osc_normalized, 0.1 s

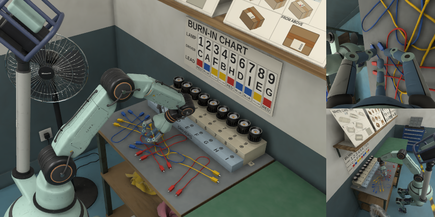R 409 49 57, -47 48 -74, 51 -53 -67, 19, tips 0 -18 146, 15 8 146, -15 9 147. Base. Camera -354 -1086 1161, 49 65 -57, 80 -60 0

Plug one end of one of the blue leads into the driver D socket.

[-0.040, 0.040, -0.019, 0.000, 0.000, -0.041, 0.72, 0.000, 0.000, 0.000, 0.000, 0.000, 0.000, 0.000, 0.000, 0.000, 0.000, 0.000, 0.000]
